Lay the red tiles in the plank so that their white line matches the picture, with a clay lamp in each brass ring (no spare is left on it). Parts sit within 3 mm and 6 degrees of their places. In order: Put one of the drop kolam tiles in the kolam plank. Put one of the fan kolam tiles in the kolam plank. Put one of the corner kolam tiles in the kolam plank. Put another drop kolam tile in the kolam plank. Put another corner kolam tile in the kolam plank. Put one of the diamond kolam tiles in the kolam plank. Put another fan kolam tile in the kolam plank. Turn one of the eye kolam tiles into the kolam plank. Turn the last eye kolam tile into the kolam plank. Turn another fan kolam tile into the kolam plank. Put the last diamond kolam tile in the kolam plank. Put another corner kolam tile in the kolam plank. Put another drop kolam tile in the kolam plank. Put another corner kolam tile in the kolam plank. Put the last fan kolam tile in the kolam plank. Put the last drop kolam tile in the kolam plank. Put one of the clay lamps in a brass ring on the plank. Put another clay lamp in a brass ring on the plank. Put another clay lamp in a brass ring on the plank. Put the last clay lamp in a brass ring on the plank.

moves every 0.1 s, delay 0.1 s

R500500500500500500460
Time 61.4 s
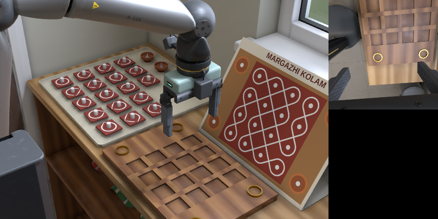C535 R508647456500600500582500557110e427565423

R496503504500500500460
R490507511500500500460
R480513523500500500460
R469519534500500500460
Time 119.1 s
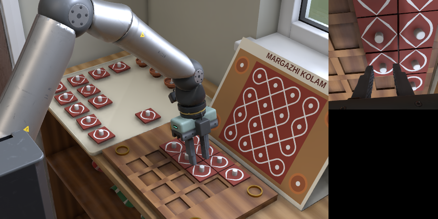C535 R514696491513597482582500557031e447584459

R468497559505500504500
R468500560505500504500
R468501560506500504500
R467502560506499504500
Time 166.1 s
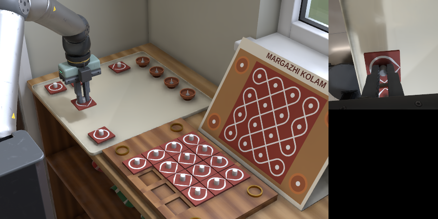C535 R438693543500600501584500554012e417584470

R541499444
R541499443
R540499443500499500500
R540499444
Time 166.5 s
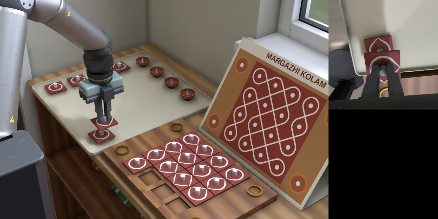C535 R456692518500600501583500556012e424576456

R540499445
R540499444
R540500444499499500500
R537502449
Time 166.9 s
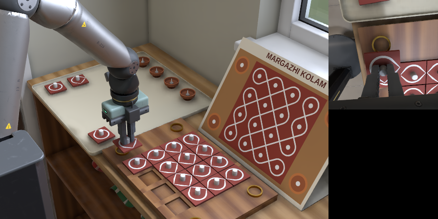C535 R474692493500600500583500557012e429571445

R533505455
R522508469
R512509483
R505506493
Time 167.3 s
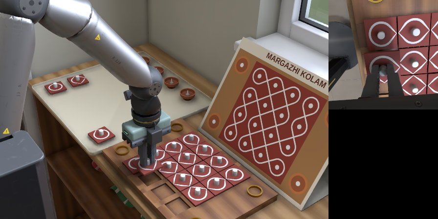C535 R484695479499600500582500557012e434571442

hold
hold
R500500501
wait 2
R500508500
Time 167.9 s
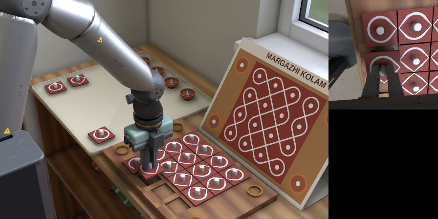C535 R485696479500600500582500557012e434572442

R500516500
R500516501
R500511500
R500507500
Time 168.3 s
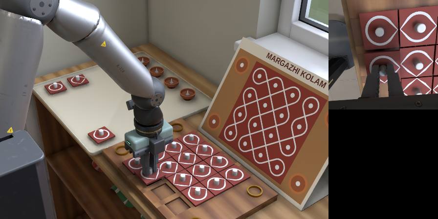C535 R485702479500600500582500557012e437574446

R500505500500499500519
hold
R499501500
hold
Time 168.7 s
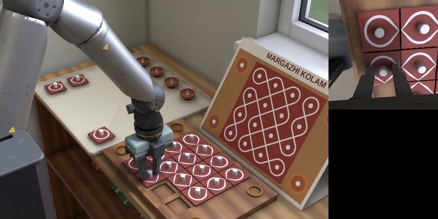C535 R485703479500600500582500557031e438574446

R500500500
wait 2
R499491502
R496482507501501500500
R487478524502501500500
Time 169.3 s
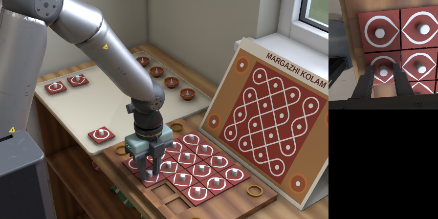C535 R484701479500600500582500557031e436573444

R479480542502501501500
R473488553502501502500
R472495556503501502500
R471499557504501502500
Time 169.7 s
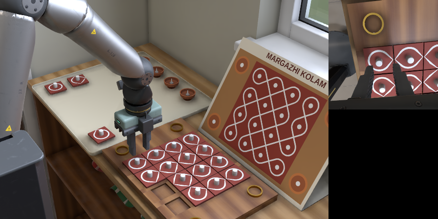C535 R475694498498600503583500556031e431573449

R470500557504501502500
R470500557503501502500
R470500557503501502500
R471501557504501502500
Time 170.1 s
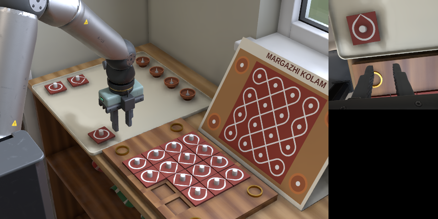C535 R462694524495600508584499554031e428579460

R471501557504501502500
R471500557504501502500e489518529
R471500557504502502500
R471500557504502502500
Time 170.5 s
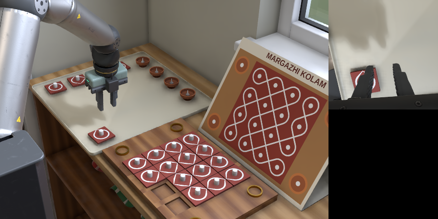C535 R449694549493599513585499553031e424587473

R471500556504501502500
R471500557504501502500
R471501557503501502500
R471501557503501502500
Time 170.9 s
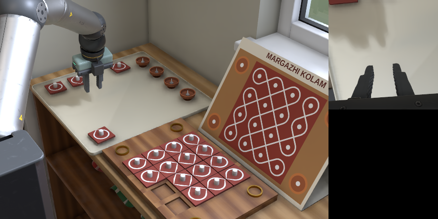C535 R436694574490598518586499551031e420600486

R472501556504501502500
R474502553504501502500
R477505547504501502500
R484507532
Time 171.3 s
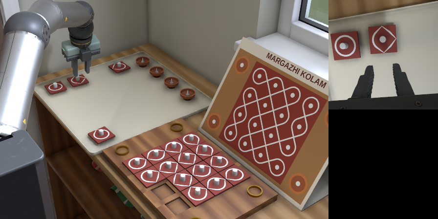C535 R424694598488597522587500550031e417621499

R491507517
R497504508
hold
hold
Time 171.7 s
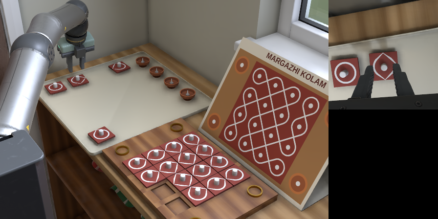C535 R420697605487596524587500549031e417630502

hold
R501510499
R502520499
R502521500500501501500
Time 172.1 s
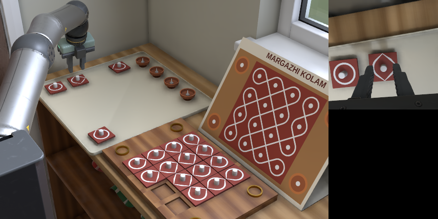C535 R420700605487596524587499549031e417630502

R501515500
R500508500
hold
hold
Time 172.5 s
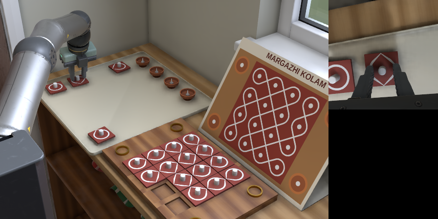C535 R420705605486596524587500549031e417632503

R500500500500500499469
hold
hold
hold
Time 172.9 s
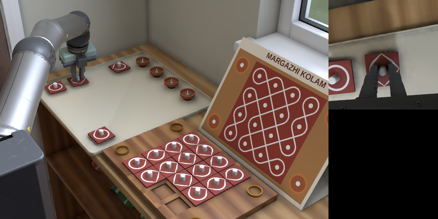C535 R420705605487596524587500549012e417632503

hold
hold
R501490499
R503479495
R511472480500499500500
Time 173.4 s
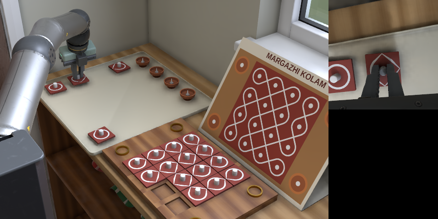C535 R421701604487596524587499549012e417628502

R519471463
R526478451500499501500
R529490445
R530498442499499500500
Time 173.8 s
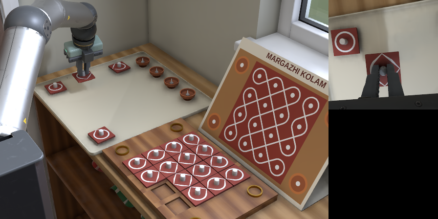C535 R431692585486596525587500550012e422603488

R530499441e511462466
R531500442499499500500e511467467
R531500443499498500500e514472467
R531499442
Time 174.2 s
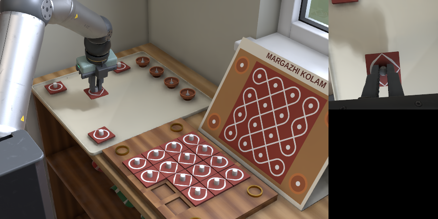C535 R445692559486596524586499551012e427587473

R530499442
R530499443500499500500
R531500443
R531500442499499500500
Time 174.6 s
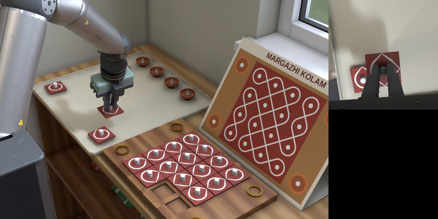C535 R458692533486596525585499552012e433578457

R530500443499499500500
R530500443499498500500
R531499442
R531499443
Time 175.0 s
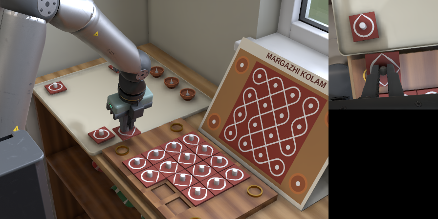C535 R472692507485596524584499554012e437573444

R530500443500499500500
R530500443
R530501443499499500500
R528503447499499500500
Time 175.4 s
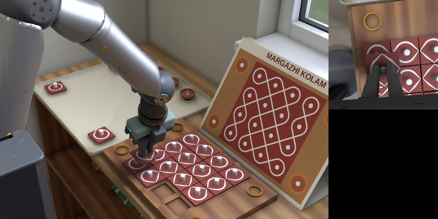C535 R485692482485596524583499555012e440571434

R524506454
R517508468
R509509483
R504506494
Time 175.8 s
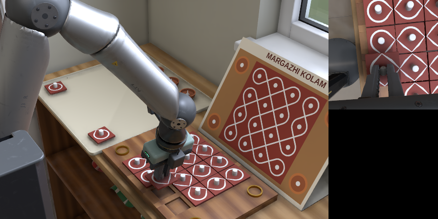C535 R492695467485596523583500556012e445572431

hold
R500500500
hold
R500501500
R500508500500499500500
R500515500
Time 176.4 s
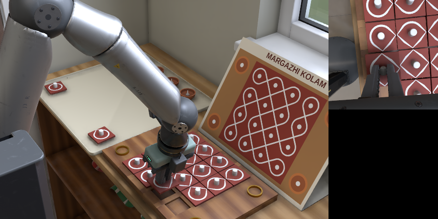C535 R493696467485596523583500556012e446572432

R500515500
R500511500
R500507500
R500505500501500499519
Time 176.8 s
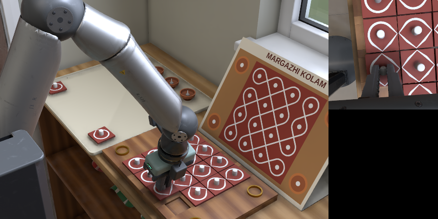C535 R493702467484596523582500557012e450574434

hold
R500501500500500500500
hold
hold
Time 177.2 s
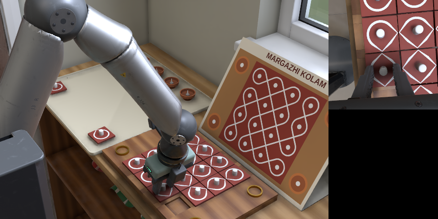C535 R493703467485596524582499557031e450574434

hold
R498490502
R495481507499500500500
R483479524497499498500
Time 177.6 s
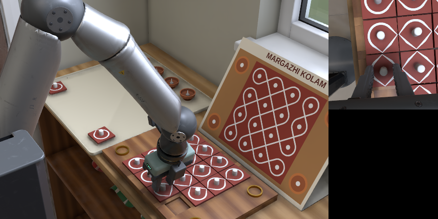C535 R492699468485596523582499557031e447573433

R470484541495499497500
R462490550495499496500
R461497552495499496500
R461500554494498496500
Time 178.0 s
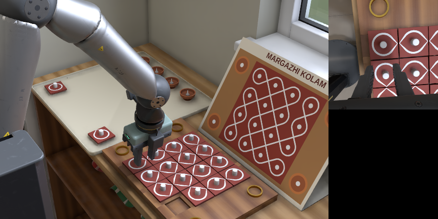C535 R477694488490598515581499558031e435571439

R461501554494498496500
R460501554494499496500
R461502553494499496500
R464503550495499496500
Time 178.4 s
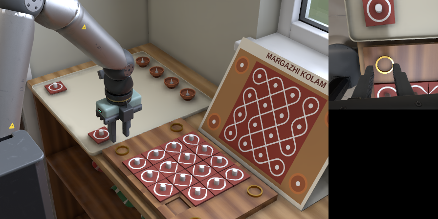C535 R459695512496600505580500560031e428574452

R468505544496499497500
R477507530497499498500
R487508517
R495505507
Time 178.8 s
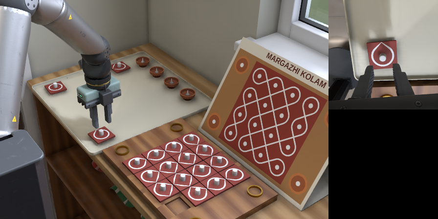C535 R449697526500600500579500561031e423579463

R499502502500500500500
hold
hold
R500510500
R500519500
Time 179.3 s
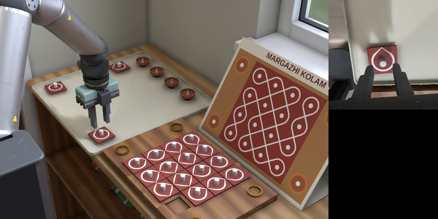C535 R449698527500600500579500561031e423580465

R500520500
R500515500
R500509500
hold
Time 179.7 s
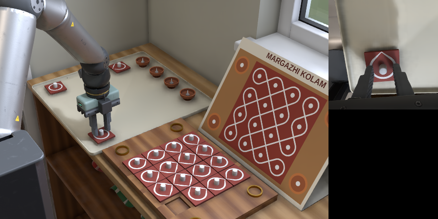C535 R449706527500600500579500561031e424583468

hold
R500499500500500500469
hold
hold
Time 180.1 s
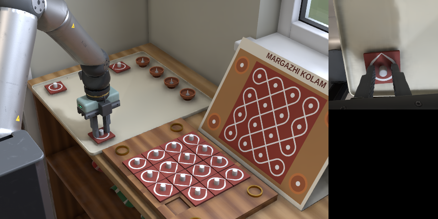C535 R449706527500600500579500561012e424583468

hold
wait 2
R501490499
R504478495
R515471480
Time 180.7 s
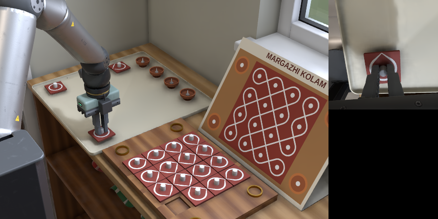C535 R449702526500600500579500561012e424581465

R527471463500501500500
R535480451
R539491446500501500500
R541497445
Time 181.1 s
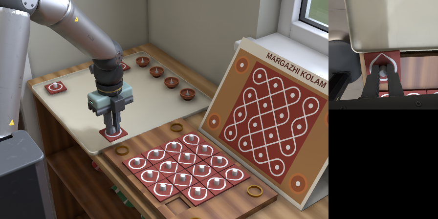C535 R464693506500600501580500560012e427573450

R541498444499501500500
R541499444499502500500
R541499444
R542499444500501500500
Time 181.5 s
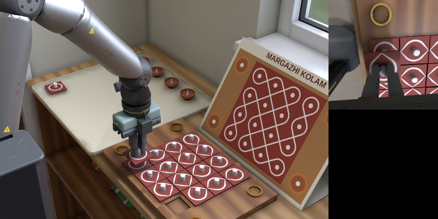C535 R482692481500600500581500559012e432570440

R541500445
R538502448499501499500
R532504455499502499500
R523507469
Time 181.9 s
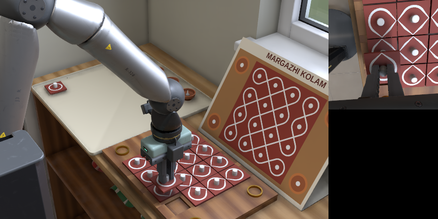C535 R498693459500600500582500557012e439570435

R513509483
R505506493
hold
R500500500
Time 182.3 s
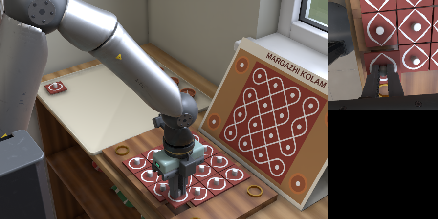C535 R502696454500600500582500557012e442572435

hold
R500501501
R500508501
R500516500500500501500
R500516500
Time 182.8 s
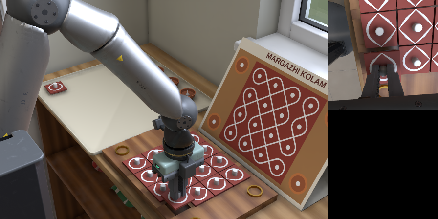C535 R502700454499600500582501557012e445573436

R500512500
R500508500
R500505500500500500519
hold
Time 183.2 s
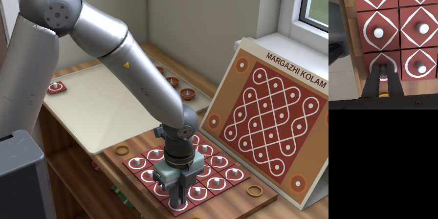C535 R502703454499600500582501557012e447574438

hold
hold
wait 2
R500490501500499499500
R499480506501497499538
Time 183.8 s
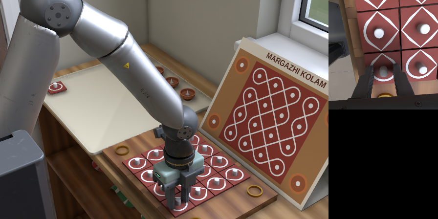C535 R502703454499600500582501557031e446574437

R496474524504492498500
R494474543506486497500
R492482557507482495500
R491493563508479494500
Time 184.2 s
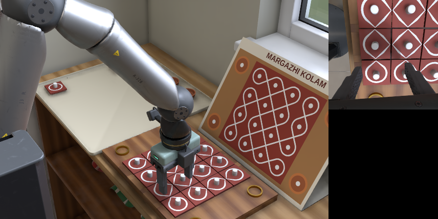C535 R500692468503600507572493569069e439571435

R490499566508478493500
R490500565508479492500
R490501566508479491500
R491502566508479491500
